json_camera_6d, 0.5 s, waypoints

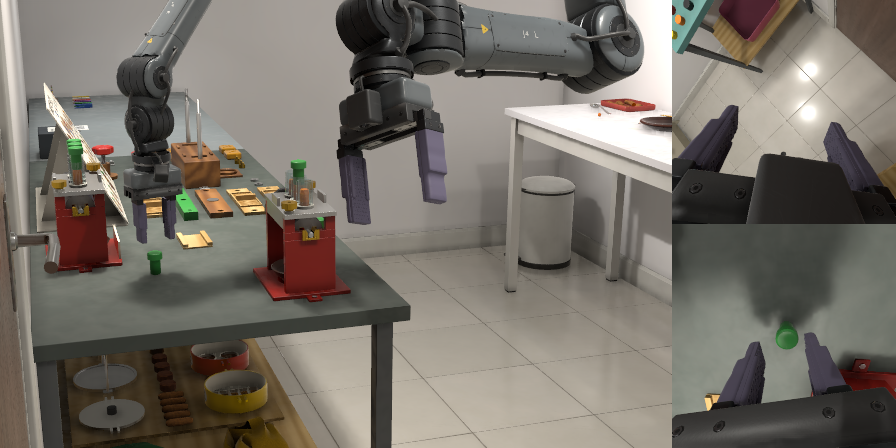R -333 18 1855, 1 96 26, -85 14 -51, 43. L 62 -23 1063, 9 97 -21, -72 21 66, 94. Base. Camera 593, 0 -96 -27
{"right": {"position": [-0.333, 0.018, 1.855], "rotation": [0.525, 0.221, -0.822, -0.851, 0.144, -0.505], "gripper": 0.043}, "left": {"position": [0.062, -0.023, 1.063], "rotation": [-0.686, -0.092, -0.722, -0.722, 0.208, 0.660], "gripper": 0.094}, "base": [0.000, 0.000, 0.000]}

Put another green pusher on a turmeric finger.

{"right": {"position": [-0.337, 0.053, 1.867], "rotation": [0.524, 0.224, -0.822, -0.852, 0.140, -0.505], "gripper": 0.043}, "left": {"position": [0.062, -0.023, 1.063], "rotation": [-0.686, -0.091, -0.722, -0.722, 0.208, 0.660], "gripper": 0.094}, "base": [0.000, 0.000, 0.000]}
